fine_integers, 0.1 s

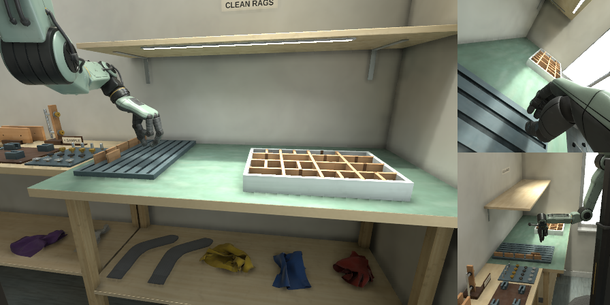R 287 404 100, 2 0 -100, 85 -52 2, 15, tips 19 39 148, 31 74 150, 8 74 150, -14 48 79. Base. Camera 255 -464 295, 35 89 -28, 93 -37 -2
28700,40350,10041,27273,15307,237,1539,1911,3924,14827,3066,7358,14957,823,7387,14986,-1357,4846,7936,0,0,0

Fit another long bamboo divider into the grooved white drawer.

23952,44023,10028,27326,15351,108,1488,1917,3849,14830,3070,7364,14956,820,7366,14986,-1355,4846,7947,-2,-1,-2
